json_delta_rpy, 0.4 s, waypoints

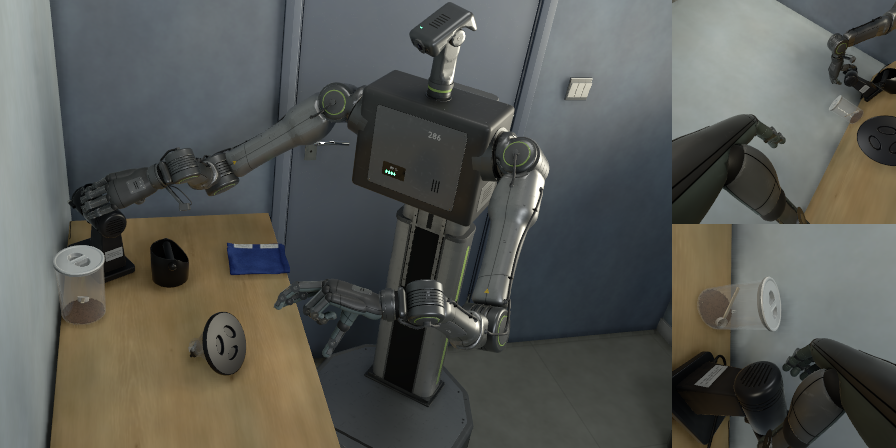R 600 -636 212, -13 -74 -66, 97 -22 5, 101, tips 18 -4 148, 25 115 149, 5 115 149, -15 116 145, -33 116 126. L 776 83 302, 49 -48 -73, -11 79 -60, 114, tips 18 13 147, 28 -122 149, 8 -125 149, -12 -48 79, -26 -46 71. Camera 1806 665 1300, -75 -39 -53, -52 85 10

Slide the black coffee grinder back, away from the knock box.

{"right": {"position": {"x": 7.7, "y": 45.0, "z": 60.3}, "rotation": {"roll": -0.1, "pitch": 0.2, "yaw": -0.1}, "thumb": {"thumb_x": 0.1, "thumb_y": -0.1, "thumb_z": 0.0}, "index": {"index_x": 0.1, "index_y": 0.6, "index_z": -0.1}, "middle": {"middle_x": 0.0, "middle_y": 0.3, "middle_z": -0.1}, "ring": {"ring_x": 0.1, "ring_y": 0.3, "ring_z": -0.1}, "little": {"little_x": 0.1, "little_y": -0.4, "little_z": 0.0}}, "left": {"position": {"x": 0.0, "y": -0.1, "z": 0.2}, "rotation": {"roll": -0.1, "pitch": 0.0, "yaw": 0.0}, "thumb": {"thumb_x": 0.0, "thumb_y": -0.3, "thumb_z": 0.1}, "index": {"index_x": 0.5, "index_y": -2.5, "index_z": -1.1}, "middle": {"middle_x": 0.1, "middle_y": 0.2, "middle_z": 0.0}, "ring": {"ring_x": 0.0, "ring_y": 0.0, "ring_z": 0.6}, "little": {"little_x": 0.3, "little_y": -0.1, "little_z": -0.1}}}
